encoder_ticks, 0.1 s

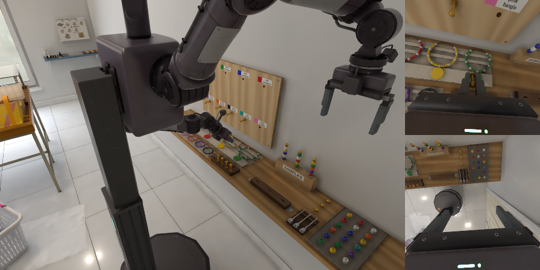R joints 3 139 -11 99 -74 47 100, 371 -506 522, 0 0 -100, 0 -100 0, 110. L joints -8 8 -34 101 26 -49 14, 495 65 125, 67 -7 -74, 3 -99 12, 11. Torso joints 880. Base. Camera -214 -731 793, 48 71 -51, 82 -57 -2
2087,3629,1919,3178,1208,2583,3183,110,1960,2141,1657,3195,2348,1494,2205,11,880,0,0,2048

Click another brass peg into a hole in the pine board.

2088,3628,1919,3179,1208,2583,3183,110,1986,2137,1600,3128,2425,1675,2202,0,880,0,0,2048
